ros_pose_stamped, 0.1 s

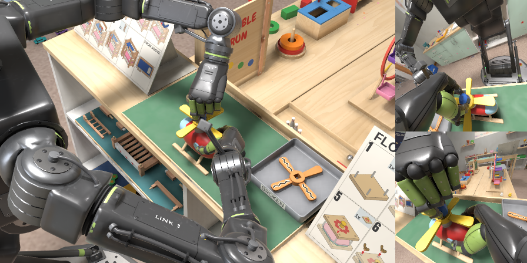R 450 -29 76, -19 71 -68, 96 28 2, 44, tips 16 17 124, 22 76 125, 5 76 125, -12 71 121, -28 88 110. L 443 0 156, 0 -1 -100, 79 62 -1, 12, tips 15 -28 124, 16 -65 125, 7 -46 62, -10 -43 55, -22 -42 51. Base. Camera 17 -716 994, 34 59 -73, 87 -50 0
right_pose: {position: {x: 0.4499, y: -0.0286, z: 0.0763}, orientation: {x: -0.549, y: -0.734, z: -0.247, w: 0.315}}
right_gripper: {position: 0.0440}
right_thumb: {thumb_x: 0.0157, thumb_y: 0.0171, thumb_z: 0.1243}
right_index: {index_x: 0.0216, index_y: 0.0763, index_z: 0.1253}
right_middle: {middle_x: 0.0046, middle_y: 0.0760, middle_z: 0.1254}
right_ring: {ring_x: -0.0120, ring_y: 0.0710, ring_z: 0.1215}
right_little: {little_x: -0.0275, little_y: 0.0878, little_z: 0.1097}
left_pose: {position: {x: 0.4428, y: 0.0005, z: 0.1556}, orientation: {x: -0.438, y: -0.899, z: 0.004, w: 0.000}}
left_gripper: {position: 0.0121}
left_thumb: {thumb_x: 0.0154, thumb_y: -0.0280, thumb_z: 0.1244}
left_index: {index_x: 0.0157, index_y: -0.0647, index_z: 0.1255}
left_middle: {middle_x: 0.0068, middle_y: -0.0456, middle_z: 0.0625}
left_ring: {ring_x: -0.0103, ring_y: -0.0431, ring_z: 0.0555}
left_little: {little_x: -0.0220, little_y: -0.0422, little_z: 0.0507}
base: {forward: 0.0000, left: 0.0000, turn_left: 0.000}

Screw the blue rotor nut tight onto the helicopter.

right_pose: {position: {x: 0.4497, y: -0.0299, z: 0.0702}, orientation: {x: -0.550, y: -0.735, z: -0.245, w: 0.312}}
right_gripper: {position: 0.0292}
right_thumb: {thumb_x: 0.0117, thumb_y: 0.0505, thumb_z: 0.1143}
right_index: {index_x: 0.0202, index_y: 0.0565, index_z: 0.1214}
right_middle: {middle_x: 0.0050, middle_y: 0.0651, middle_z: 0.1225}
right_ring: {ring_x: -0.0115, ring_y: 0.0663, ring_z: 0.1204}
right_little: {little_x: -0.0276, little_y: 0.0889, little_z: 0.1096}
left_pose: {position: {x: 0.4427, y: 0.0008, z: 0.1569}, orientation: {x: -0.436, y: -0.900, z: 0.001, w: 0.000}}
left_gripper: {position: 0.0000}
left_thumb: {thumb_x: 0.0165, thumb_y: -0.0370, thumb_z: 0.1224}
left_index: {index_x: 0.0167, index_y: -0.0557, index_z: 0.1235}
left_middle: {middle_x: 0.0068, middle_y: -0.0456, middle_z: 0.0624}
left_ring: {ring_x: -0.0101, ring_y: -0.0426, ring_z: 0.0556}
left_little: {little_x: -0.0216, little_y: -0.0421, little_z: 0.0506}
